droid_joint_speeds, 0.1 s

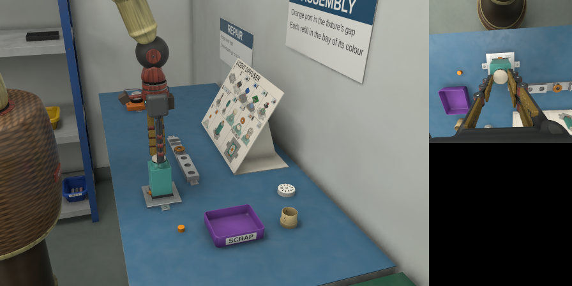R joints -6 12 45 104 0 18 -4, 466 46 146, 1 0 -100, -18 98 0, 35. Torso joints 366. Base. Camera 505 -951 670, 10 89 -45, 99 -11 1

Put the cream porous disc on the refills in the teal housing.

[0.00, 0.04, 0.02, -0.03, 0.00, -0.03, 0.00, 0.75, 0.000, 0.000, 0.000, 0.00]
